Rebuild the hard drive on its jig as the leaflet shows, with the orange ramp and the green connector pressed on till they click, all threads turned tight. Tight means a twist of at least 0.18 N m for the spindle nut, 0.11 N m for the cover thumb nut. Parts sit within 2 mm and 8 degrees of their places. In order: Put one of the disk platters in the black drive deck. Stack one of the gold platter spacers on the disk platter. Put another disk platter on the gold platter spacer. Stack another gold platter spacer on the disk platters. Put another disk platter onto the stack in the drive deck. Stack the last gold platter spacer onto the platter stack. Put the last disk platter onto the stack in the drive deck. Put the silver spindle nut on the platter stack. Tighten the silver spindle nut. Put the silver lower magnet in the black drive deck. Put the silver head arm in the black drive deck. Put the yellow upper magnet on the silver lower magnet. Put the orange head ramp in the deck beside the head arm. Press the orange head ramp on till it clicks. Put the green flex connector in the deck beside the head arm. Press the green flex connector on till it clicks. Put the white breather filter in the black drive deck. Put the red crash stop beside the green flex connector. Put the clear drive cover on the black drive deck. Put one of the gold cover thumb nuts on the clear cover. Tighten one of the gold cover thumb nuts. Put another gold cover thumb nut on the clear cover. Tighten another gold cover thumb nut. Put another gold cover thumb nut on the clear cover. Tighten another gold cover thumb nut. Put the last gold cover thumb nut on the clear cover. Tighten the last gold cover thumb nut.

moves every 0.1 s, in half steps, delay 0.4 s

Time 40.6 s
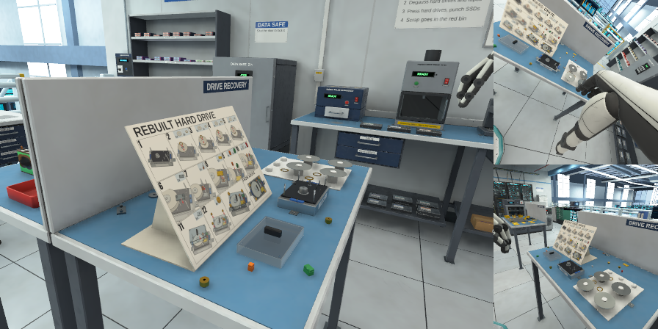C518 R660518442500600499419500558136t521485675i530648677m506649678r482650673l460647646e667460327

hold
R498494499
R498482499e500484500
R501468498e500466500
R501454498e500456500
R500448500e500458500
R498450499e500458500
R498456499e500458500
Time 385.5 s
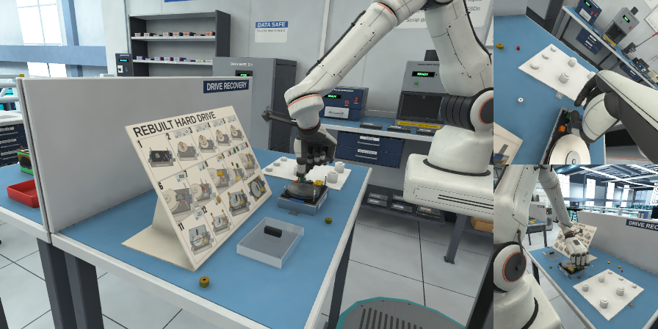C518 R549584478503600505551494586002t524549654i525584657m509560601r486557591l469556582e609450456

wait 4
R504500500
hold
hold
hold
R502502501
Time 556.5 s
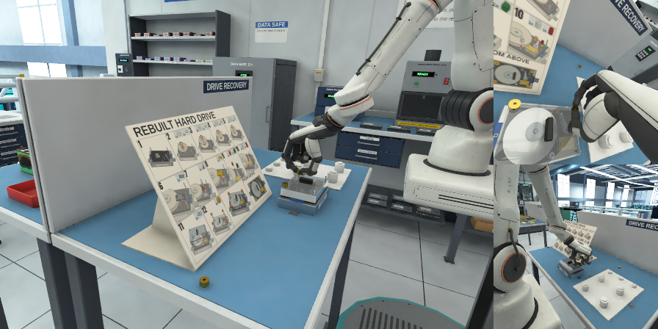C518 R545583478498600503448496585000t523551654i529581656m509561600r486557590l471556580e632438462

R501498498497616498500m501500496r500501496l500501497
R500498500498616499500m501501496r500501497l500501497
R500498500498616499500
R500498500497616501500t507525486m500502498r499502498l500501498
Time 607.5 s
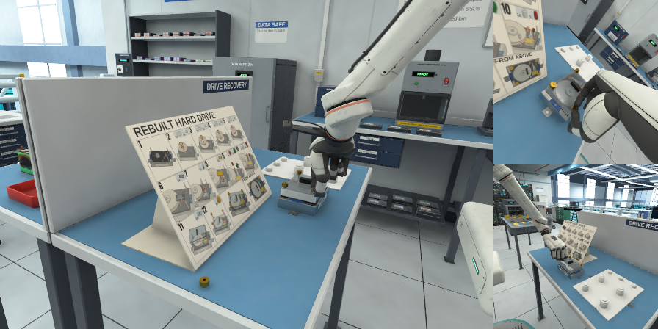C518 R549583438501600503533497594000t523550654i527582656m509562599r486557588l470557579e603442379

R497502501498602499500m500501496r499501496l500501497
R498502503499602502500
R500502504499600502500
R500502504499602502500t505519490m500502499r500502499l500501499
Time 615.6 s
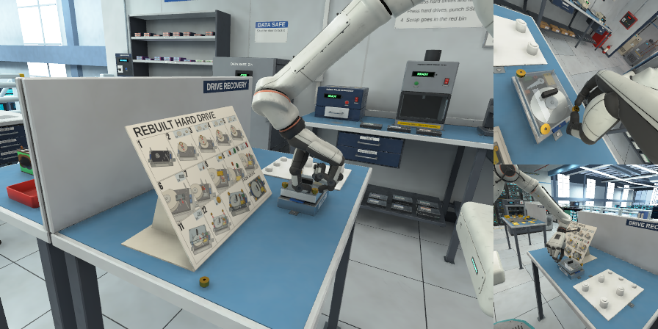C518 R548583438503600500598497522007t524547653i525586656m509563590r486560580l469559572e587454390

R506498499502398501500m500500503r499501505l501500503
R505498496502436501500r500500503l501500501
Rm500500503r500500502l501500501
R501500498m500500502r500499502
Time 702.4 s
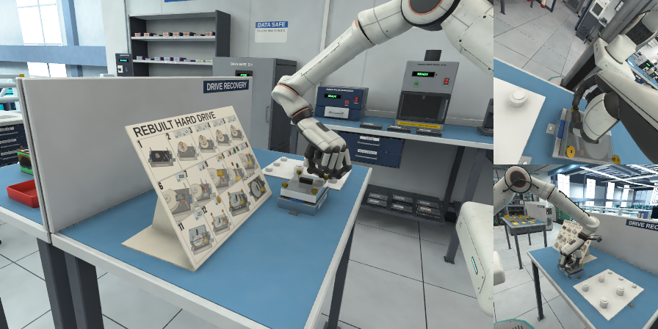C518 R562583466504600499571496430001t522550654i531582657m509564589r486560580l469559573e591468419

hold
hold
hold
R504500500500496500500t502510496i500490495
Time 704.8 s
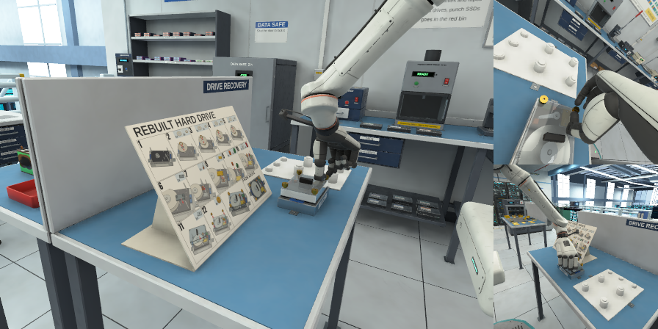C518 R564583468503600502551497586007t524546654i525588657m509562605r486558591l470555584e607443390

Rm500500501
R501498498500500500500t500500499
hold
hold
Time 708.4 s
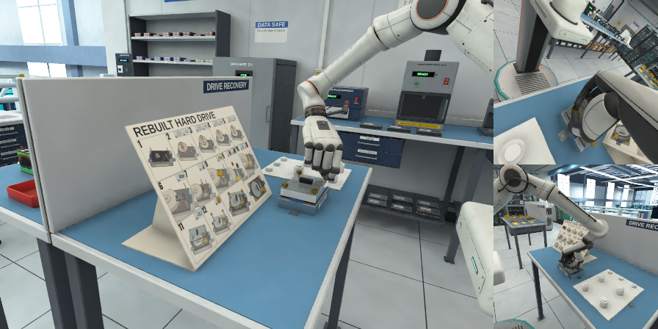C518 R562583467501600496511496401001t524550654i526582656m509564589r486561580l469559572e600469426

R502500497503410499500t500497500
R500498496501398498500i500501499
R502498497501398498500
R504498498502398497500
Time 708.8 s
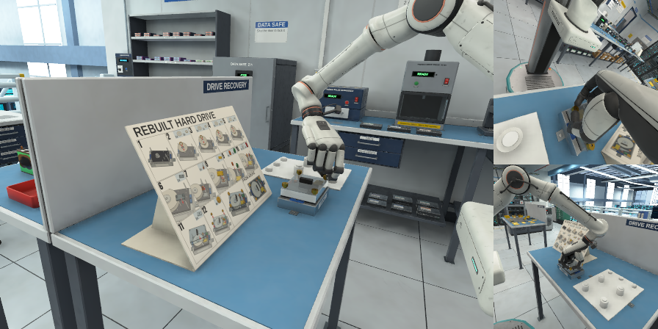C518 R562583467501600496531496405005t524548654i525585656m509564589r486561580l469559572e598469425

R502496497502398497500i500501500m500499504r500499502l500499502
R502496497502398497500m500499508r500496505l500499505
R503498499502400497500t501500500i500501501m500499508r500497509l500498506
R503498499501398498500m499500509r500499506l502496506
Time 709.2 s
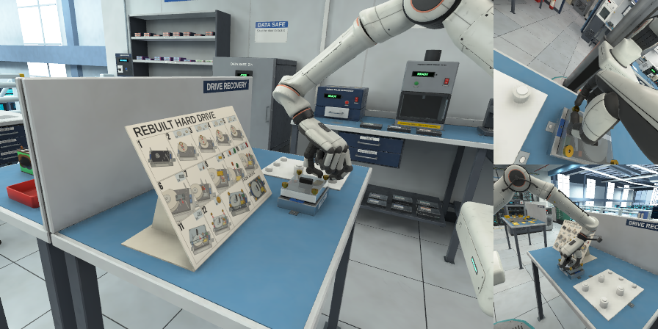C518 R563584467502600498592497460008t524546654i525586656m509564589r486561580l469559572e590464414

R503496499501398498500m499499508r500500504l502497505
R504496498503398499500m500500503r500500503l501499505
R503496499503396499500m500500503r500500503
R503496499502398501500m500500503r500500503
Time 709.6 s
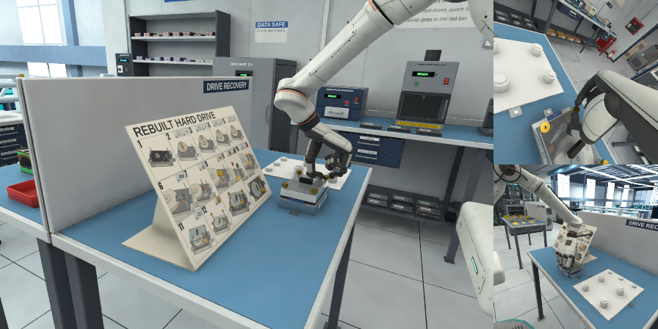C518 R563584467503600500597497525008t524546654i525587656m509563597r486557587l469557578e592456404

R503496499502406501500m500500503r500500503l500500502
R502498497502440501500
hold
hold
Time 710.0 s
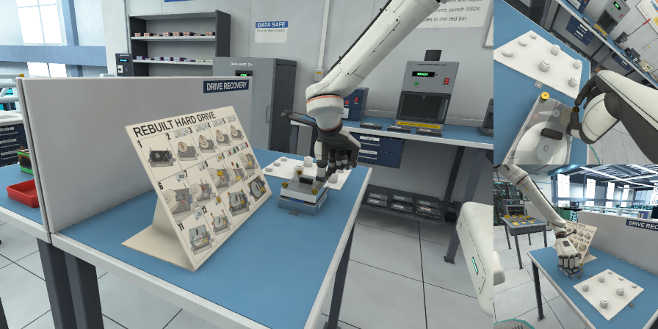C518 R563583467503600502552497586008t524546654i525587657m509562603r486557591l470555583e603445392

hold
hold
Rt500503500i500497500
Rt500505500i500495500
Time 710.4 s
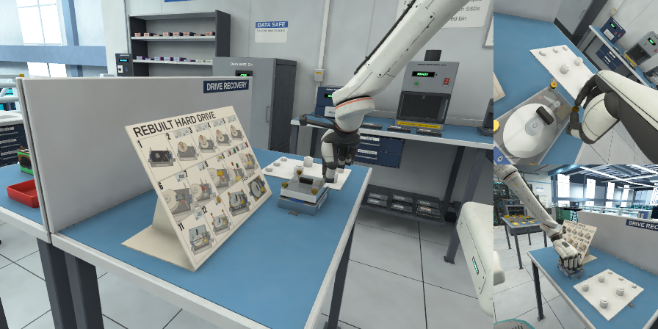C518 R563583467501600503518497598008t524546654i525587657m509562605r486557593l469555585e612441388

Ri500495500
Rt500499500i500498500
Rt501507496i502491495m500500498r500500498l501500498
Rt502517491i503483489m500499495r500500496l501501496
R503500499500506500500t503525487i505476485r500500496
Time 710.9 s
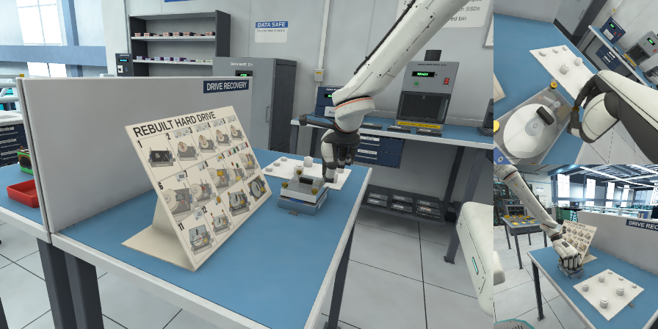C518 R563583467501600503519496598003t524548655i525584657m509562605r486557593l469555585e612441388

R503498499500540500500m500500495r500500496l501501496
R501496498500578500500t503524488m500500495r500500496l501501496
R499498497500596500500r500501496
R499498497500598500500m500500496r500501496l500501497
R499498497500598500500t502524487m500500496r500501496l500501497
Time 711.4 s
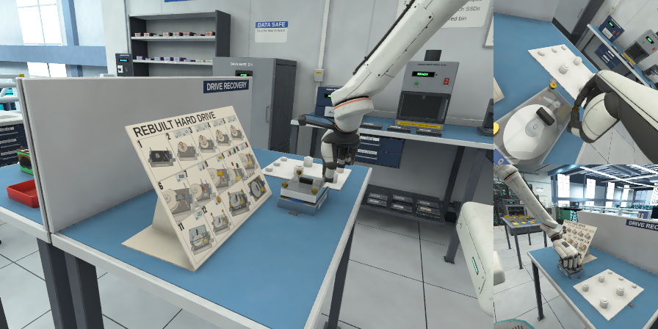C518 R564583467501600503524497597001t525550653i526582656m509561600r486557589l470556581e611441388

R500498500499598502500
R500500500499598502500i505477485m500501496r499501496l500501497
R500500500499598502500
R500500500497598501500
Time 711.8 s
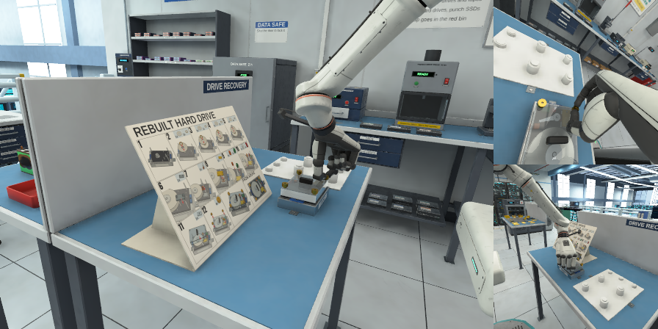C518 R563583467504600503586496551001t526550654i526582656m509562594r486558584l470558576e596450397

R499500502499598502500m500501498r500502499l500501498
R499500502499598502500
R500500500499590502500
R500500500499556502500
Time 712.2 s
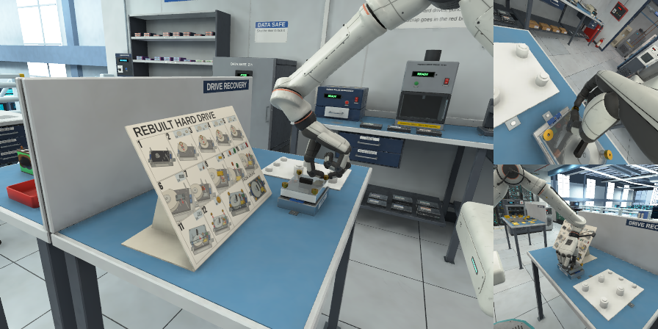C518 R563583466504600500598496479001t526550654i526582656m509563590r486559580l469559573e590462410

R501500498499522502500
hold
hold
hold
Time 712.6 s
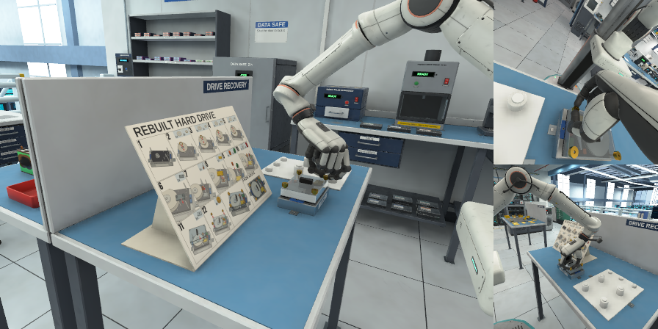C518 R563583467504600498568496427001t523550654i526583656m509564589r486560580l469560572e592469420

R501500498502534501500
R500500500502564501500
R500500500499548502500
hold
R499498497
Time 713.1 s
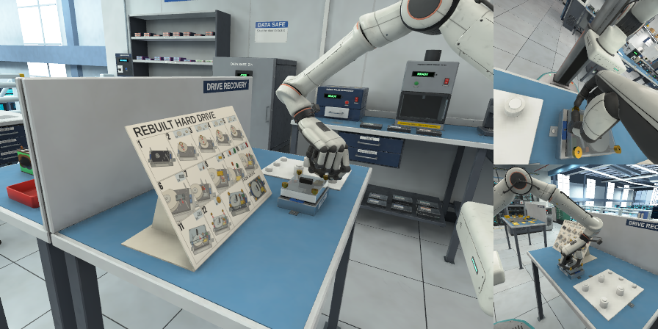C518 R563583467503600497567496426001t523550654i526583656m509564589r486560580l469560572e592469420

hold
R499498497500500500500
Rt508524487i504477486r499501499
hold
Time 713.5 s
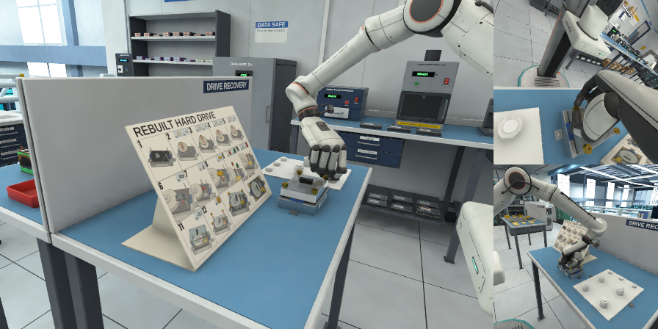C518 R563583467502600497541496409001t520551654i526582656m509564589r486560580l469560572e596470424

hold
R500498500500534500500
R500498500500564500500
R503498502500548500500
hold
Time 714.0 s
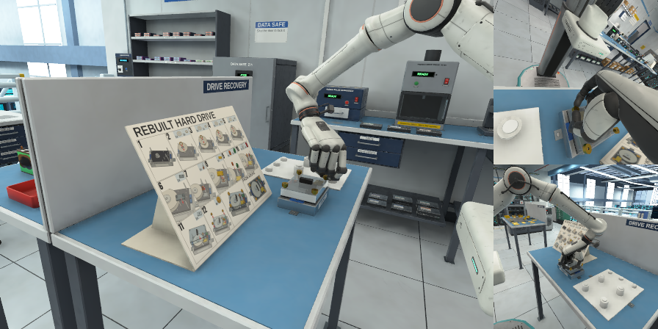C518 R562583467502600497540496409001t521551654i527582656m509564589r485561579l469560572e596470424

Rt510524487
hold
hold
R503498499502496501500t505513494i501488494
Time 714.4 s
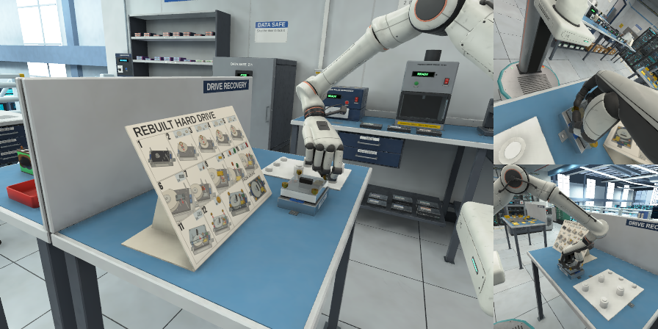C518 R562583467502600496512496401001t520551654i527582656m509564589r485561579l469560572e600469426

R503498499502490501500t499500500i500499500
R501498498502480501500t500499500i500501500
R501500498500466500500t499498500i500502500
R501500498500440500500t500498500i500502500
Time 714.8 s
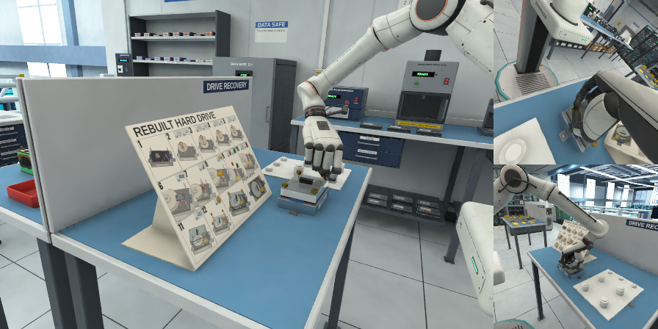C518 R562583467501600496511496401001t521551654i527582656m509564589r485561579l469560572e600469426

R502500497501416498500t500497500i500502500
R500498496501404498500t500497500i500502499
R500498496501402498500t500498500
R502498497502402497500t502499500i499501500m500499507r500499502l500499502
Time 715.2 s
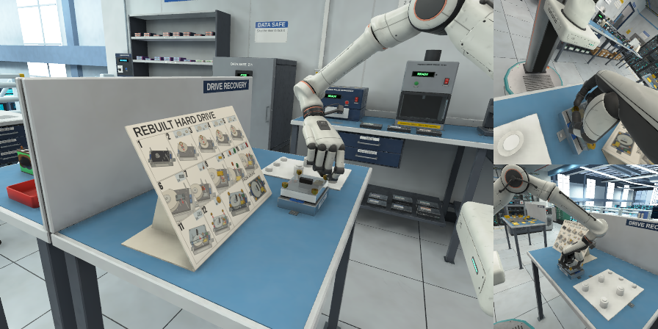C518 R562583467501600497531497405004t520549654i527585657m509564589r485561579l469560572e596469424

R504498498502410497500t503500500m500497510r501497509l500497507
R502498497502442497500i498500500m500497511r501498506l500498505
Rt502500501i499500500m500500509r501496506l501498507
Rm499501506r500497505l501500504
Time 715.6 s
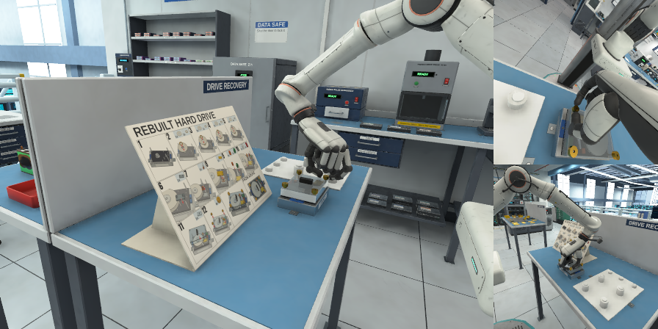C518 R562583467501600498580497440008t520546654i527587656m509564589r485561579l469560572e591467417

Rl501500504
Rm500501502l501500502
Rr500501502l500500502
Rm500500501r500501502l500499502
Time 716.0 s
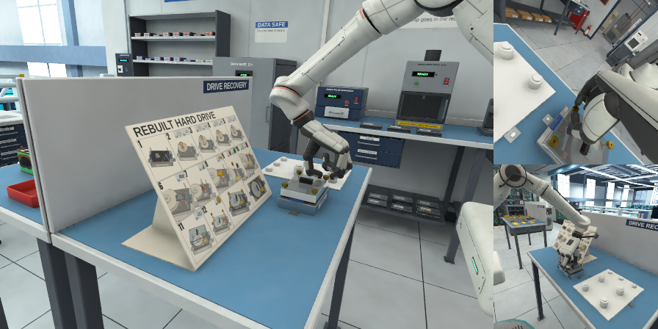C518 R563583466503600500598497479006t523546654i525587656m509561601r486558586l468557578e590462410

hold
Rt501503500i500497500r500501502l501499502
Rt500505500i500495500
Rt500505500i500495500
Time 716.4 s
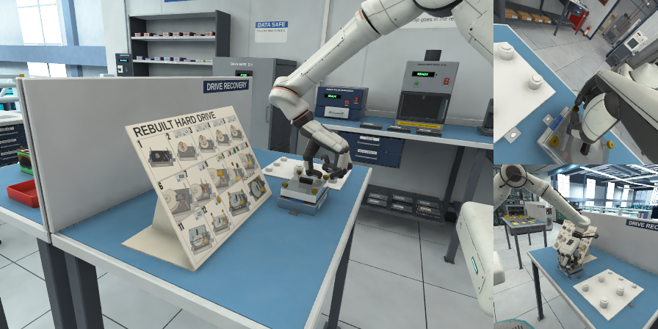C518 R563583467504600500598496479008t524546655i525587657m509562605r486556591l469557583e590462410

Rt500499500i500499500
Rt502508495i502491495m500500498r499500498l500500498
Rt503518490i504482489m500500496r500500496l501500496
R501498498500504500500t503525486i505476485m500500495r500500496
R500496500500534500500t503522489i504479488m500500495r500500496l501501496
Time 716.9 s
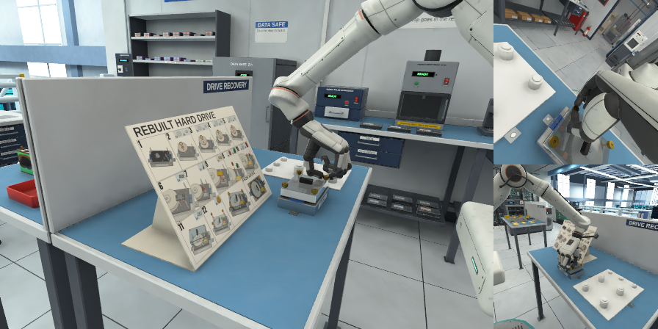C518 R563583467504600500598496479004t524548655i525585657m509561605r486557594l470556585e590462410

R500496500500566500500t502519491i502482490m500500495r500500496l501501496
R500498500499580502500t503516493i503485493m500500496r500500496
R500498500499578502500t504518491i503483491m500500496r500501496l500501497
R500498500499548502500t506521489i504481489m500500496r500501496l500501497
R500500500499518502500t506522488i504480488m500500496r499501496l500501497
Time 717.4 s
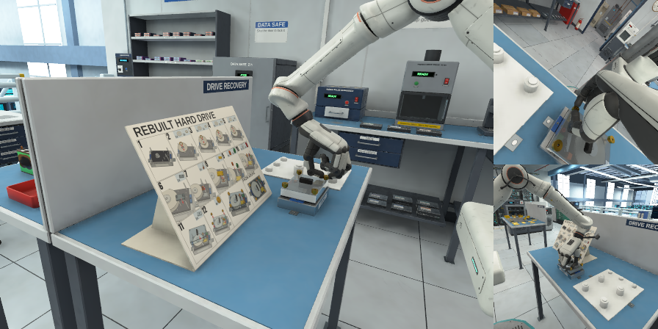C518 R563583467504600499593496462000t523550654i526582655m509562599r486557589l470556580e590464412

Rt508524487i505477487m500501496r499501496l500501497
Rt507524487l500501497
Rm500502498r500502498l500501498
Rr500502499
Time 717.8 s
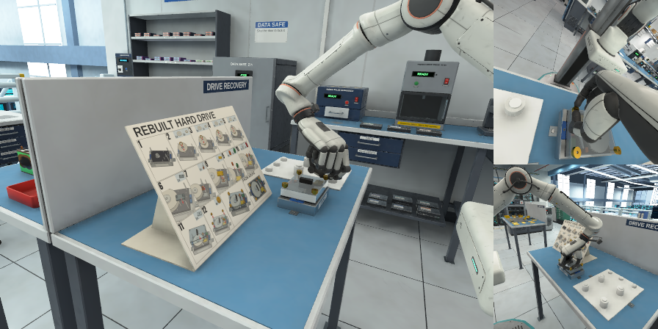C518 R563583467503600498567496426000t521551654i526582656m509562593r487557584l470558576e592469420

hold
Rr499502499
R500500500500506500500
R500500500500534500500
R500500500502560501500
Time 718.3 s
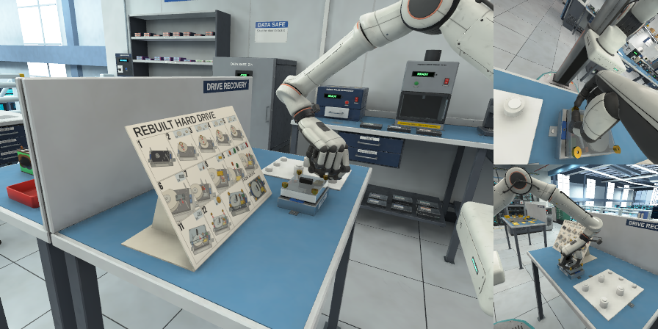C518 R563583467503600497567496426001t522551654i526582656m509564589r486559580l469559573e592469420

R500500500502548501500
hold
hold
Rt509524486
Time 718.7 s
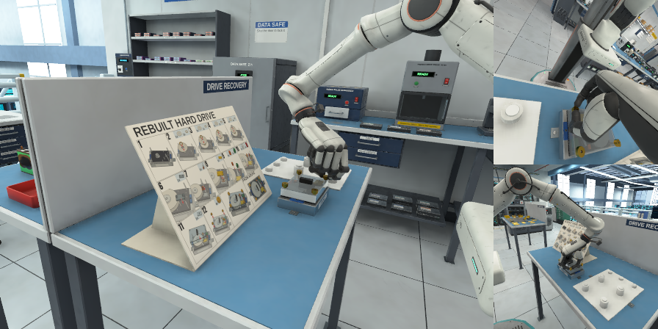C518 R562583467503600497554496416001t521551654i526582656m509564589r485561579l469559572e593470422

hold
hold
R500500500499536502500
R500500500499564502500
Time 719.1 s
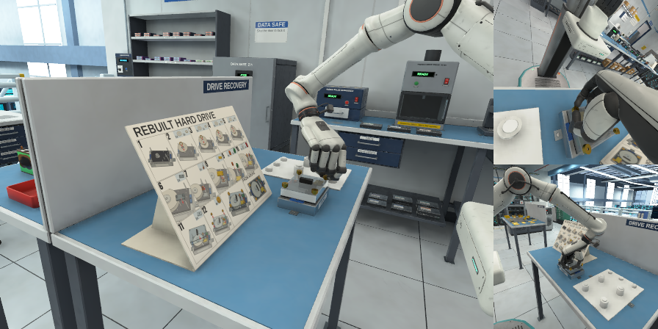C518 R562583467503600497541496409001t521551654i526582656m509564589r485561579l469559572e595470424

R502500501500548500500
R502500501502518501500
hold
hold
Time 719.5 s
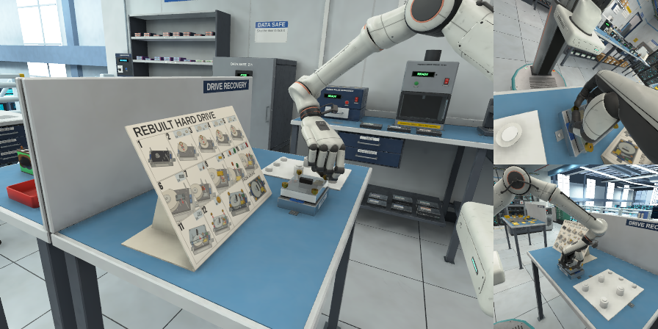C518 R562583467502600496525496403001t521551654i526582656m509564589r485561579l469559572e597470424

Rt511525486i505478487
hold
hold
R503500499500496500500t505513494i502488494
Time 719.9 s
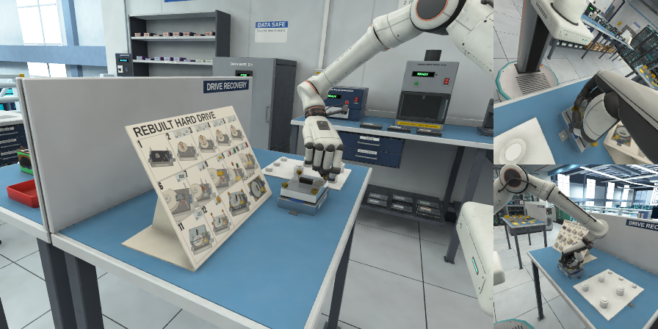C518 R562583467501600496511496401001t520551654i526582656m509564589r485561579l469559572e600468425

R503500499500492500500t499500500i500499500
R503500499500480500500t499499500i500501500
R503500499500466500500t500498500i500502500
R501500498500444500500t501498500i500502500
R500500496500426500500t501497500i500502500
R502500497501418498500t500497500i500502500
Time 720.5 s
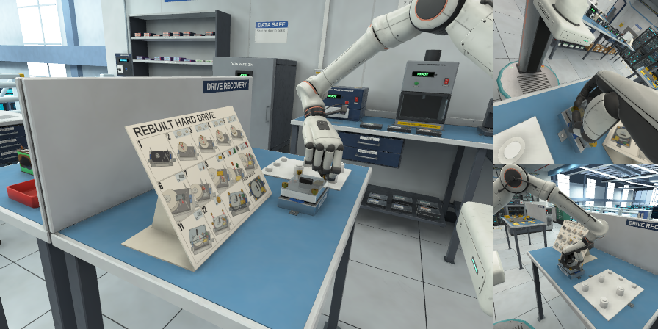C518 R562583467501600496514496401001t521551654i526583656m509564589r485561579l469559572e600468425

R502498497501420498500
R502498497501418498500
R503498495502424497500t502500500m500499506r500497504l500500503
R502496497502452497500t503500500m500499508r501497509l499499505
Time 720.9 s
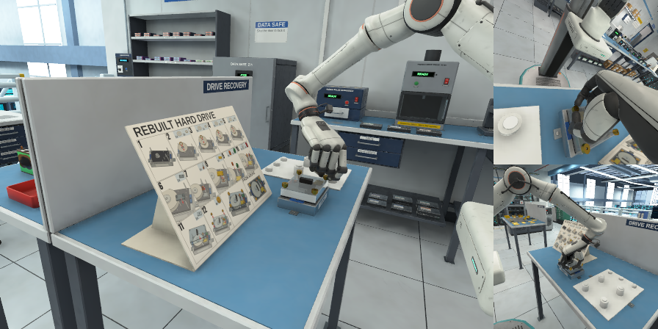C518 R562583467501600497550497414005t521548654i525586656m509564589r485561579l469559572e595469423

Rm500500508r501497509l500498505
R503498499499496497500t502500500m500500508r500499504l502497508
R501500498m500499507r500500503l502497505
Rr500500503l501498504
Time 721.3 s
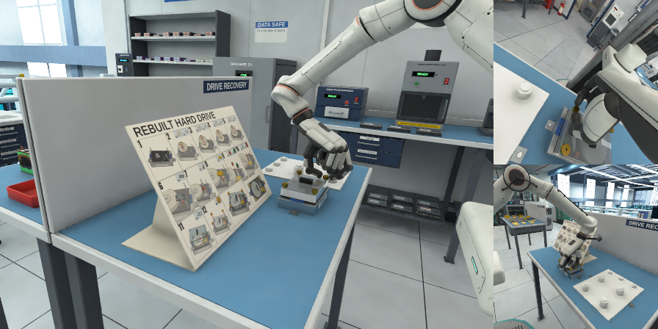C518 R563583466503600499591497460007t521546654i525587656m509563593r486559582l468559574e590464413

Rm500500503l500500502
Rm500500502r500500503l500500502
Rr500500503
Rt501503500i500497500
